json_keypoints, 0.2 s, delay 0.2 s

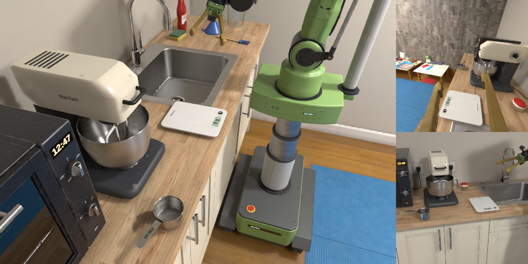R 284 -345 1196, 94 12 -32, 22 -93 29, 96. Camera 1240 -53 1607, -72 -25 -65, -32 95 0
{"arm": {"points": [171.4, -359.6, 1234.8, 271.3, -290.9, 1179.5, 296.8, -399.0, 1212.9]}}

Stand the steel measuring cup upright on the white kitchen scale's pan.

{"arm": {"points": [253.7, -344.9, 1234.1, 340.3, -287.5, 1150.6, 378.9, -381.6, 1206.5]}}
